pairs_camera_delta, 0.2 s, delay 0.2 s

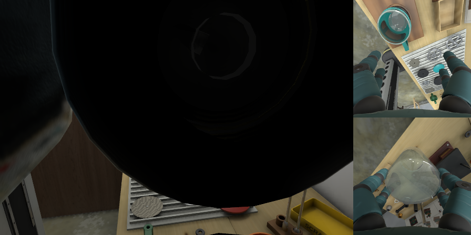R 14 202 97, 0 94 33, 58 -27 77, 81, tips 19 -47 131, 19 50 131, -19 51 131, -19 -48 132. L -141 -124 1048, 8 98 17, 96 -3 -27, 108, tips 19 62 131, 19 -62 131, -19 -61 131, -19 62 131. Base. Camera 1201, -1 -95 -32

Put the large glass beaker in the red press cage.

R: position x=+1 y=-82 z=+56 rotation rx=+13.0 ry=+1.3 rz=+8.1 grip=-15 thumb thumb_x=-1 thumb_y=+24 thumb_z=-2 index index_x=+0 index_y=-37 index_z=-4 middle middle_x=+0 middle_y=-38 middle_z=-4 ring ring_x=+0 ring_y=+35 ring_z=-4 | L: position x=+27 y=-5 z=-92 rotation rx=-22.7 ry=-7.5 rz=-9.2 grip=+1 thumb thumb_x=+0 thumb_y=+0 thumb_z=+0 index index_x=+0 index_y=-1 index_z=+0 middle middle_x=+0 middle_y=-1 middle_z=+0 ring ring_x=+0 ring_y=+1 ring_z=+0 | base forward=+0 left=+0 turn_left=+0.0
